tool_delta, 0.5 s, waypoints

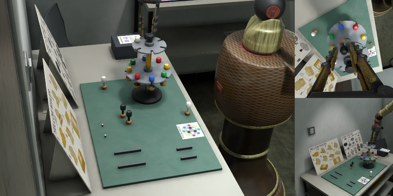R 36 855 1602, -3 97 -26, 99 -1 -14, 34. Base. Camera 1146, 3 60 80, 100 -4 0

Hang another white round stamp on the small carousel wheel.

R538494490500500500500 B501501500
